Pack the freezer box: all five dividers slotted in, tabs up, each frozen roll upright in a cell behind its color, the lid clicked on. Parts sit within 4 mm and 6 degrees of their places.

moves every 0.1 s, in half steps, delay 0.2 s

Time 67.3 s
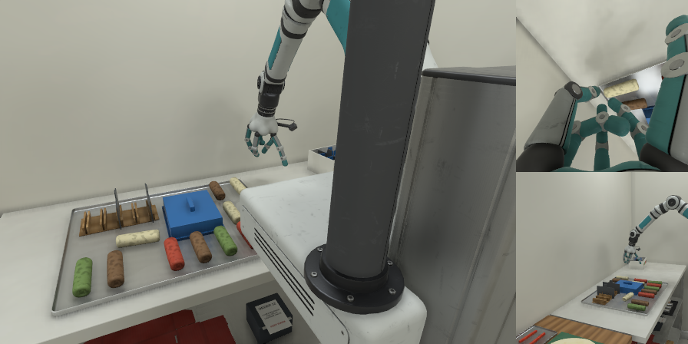C523 R499592515486596524413500451020t500482647i611464630m511515647r490514647l520506593e531470422

R387492437492504497500
R386492439493504497500
R387492437494502498500
R387492437494502498500
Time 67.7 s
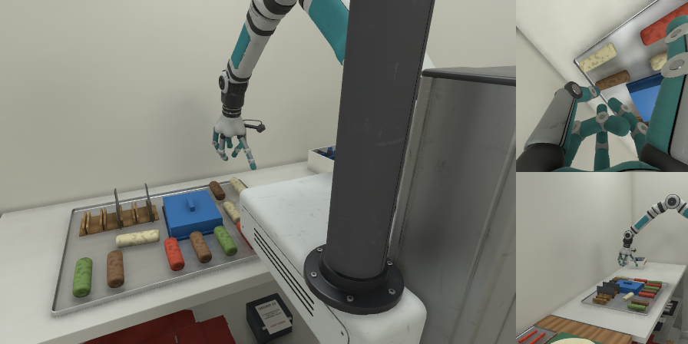C523 R473591501489597520412500453020t500482647i611464630m511515647r490514647l520506593e519469416

R387492437494504498500
R387492437494504498500
R387492437494502498500
R387492437494502498500
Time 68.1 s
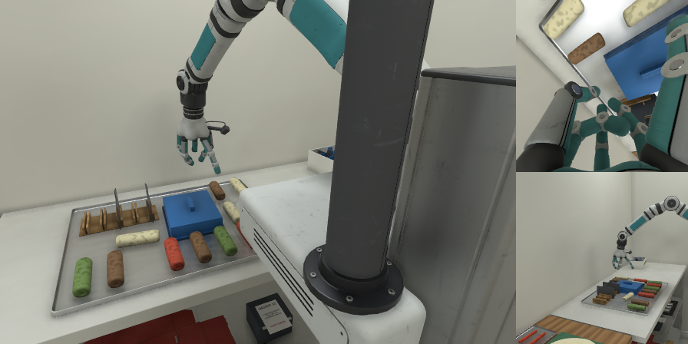C523 R447590487492598516411500455020t500482647i611464630m511515647r490514647l520506593e506472410

R387492437494502498500
R388492439494502500500
R392496441494502500500
R398502443494504498500
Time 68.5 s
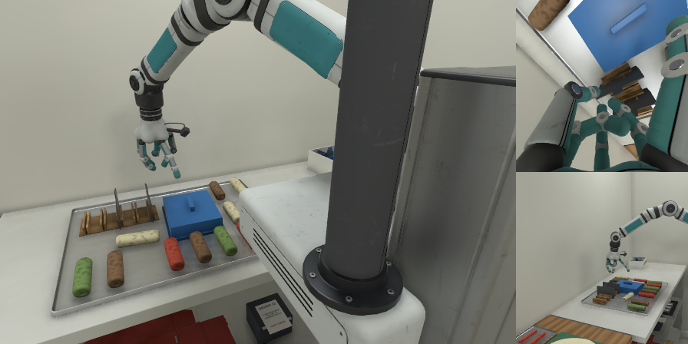C523 R418588471495599512410501457020t500482647i611464630m511515647r490514647l520506593e493481405

R416514452
R435528461
R460528476499500502500
R480522486
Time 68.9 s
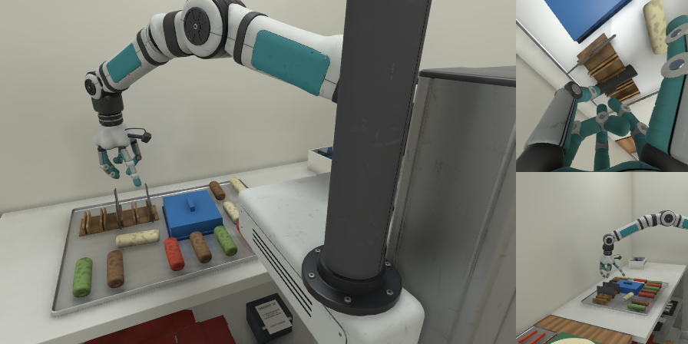C523 R396591460497600509409501459020t500482647i611464630m511515647r490514647l520506593e481496402

R494510493
R501502498
hold
hold
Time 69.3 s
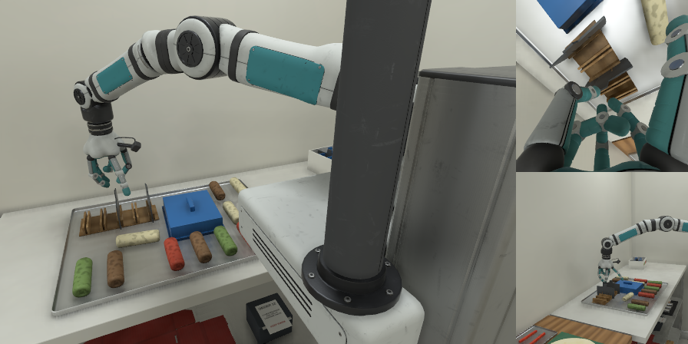C523 R391595458497600508409500459020t500482647i611464630m511515647r490514647l520506593e478504401

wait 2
R505496498
R507496498
hold
R506498500
